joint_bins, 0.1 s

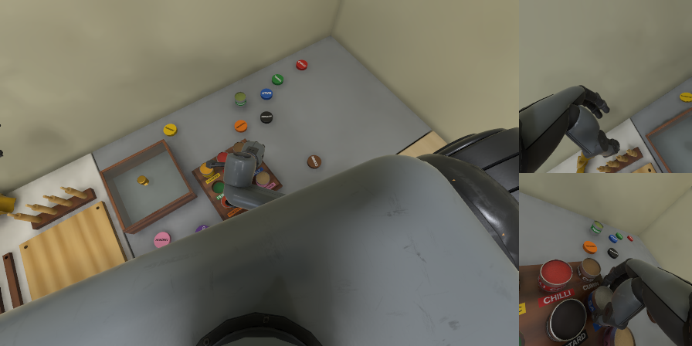R joints -8 15 -49 101 -33 -85 92, 398 -114 56, -1 -1 -100, 76 -65 0, 41, tips 18 17 124, 26 74 125, 6 74 125, -14 42 56. L joints 73 111 -82 113 -99 43 -141, 513 383 369, 1 -1 -100, -98 -19 -1, 53, tips 17 -12 124, 27 -81 125, 6 -81 125, -13 -41 66. Torso joints 880. Base. Head -23 69. Camera 101 -22 749, 33 -14 -93, -39 -92 0

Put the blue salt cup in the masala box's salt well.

128 128 128 129 128 127 127 111 128 128 128 128 128 128 128 128 128 128 128 128 128 128 128 128 128 128 128 140 128 128 128 128 128 128 128 128 128 128 128 128 128 128 128 128 128 128
